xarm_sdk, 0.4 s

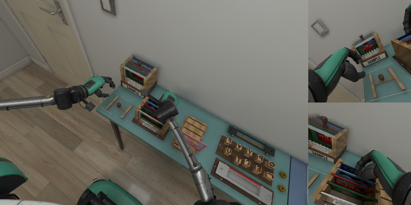R 622 45 116, 11 31 -95, 99 -2 11, 2, tips 14 37 125, 23 54 125, 6 54 125, -10 43 56, -22 42 51. L 531 287 128, 46 -13 -88, -89 -7 -45, 33, tips 14 -23 124, 24 -71 125, 6 -71 125, -10 -40 66, -21 -39 60. Base. Camera 243 -86 726, 50 22 -84, 52 -85 9
right.set_servo_cartesian([621.6, 44.9, 116.1, 173.3, -17.8, 91.0])
right.set_gripper_position(22)
right.move_thumb(14.4, 37.0, 125.1)
right.move_index(23.0, 54.4, 125.4)
right.move_middle(5.9, 54.4, 125.4)
right.move_ring(-10.1, 42.8, 55.8)
right.move_little(-22.0, 41.8, 51.0)
left.set_servo_cartesian([531.2, 286.7, 127.8, -152.8, -8.4, -89.5])
left.set_gripper_position(289)
left.move_thumb(14.4, -23.3, 124.4)
left.move_index(23.6, -70.7, 125.4)
left.move_middle(6.5, -71.1, 124.9)
left.move_ring(-9.7, -40.0, 65.9)
left.move_little(-21.4, -38.9, 59.6)
base.move(0.0, 0.0, 0.0)

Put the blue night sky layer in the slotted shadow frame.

right.set_servo_cartesian([612.9, 26.8, 184.4, 172.1, -17.8, 91.2])
right.set_gripper_position(81)
right.move_thumb(15.3, 34.4, 124.2)
right.move_index(23.0, 58.5, 125.4)
right.move_middle(6.0, 59.0, 125.5)
right.move_ring(-10.0, 41.2, 61.6)
right.move_little(-20.9, 39.6, 55.7)
left.set_servo_cartesian([531.3, 286.8, 127.9, -152.8, -8.4, -89.5])
left.set_gripper_position(296)
left.move_thumb(14.6, -23.0, 124.4)
left.move_middle(6.5, -71.0, 124.9)
left.move_ring(-9.8, -40.0, 65.8)
left.move_little(-21.2, -38.8, 59.7)
base.move(0.0, 0.1, 0.0)
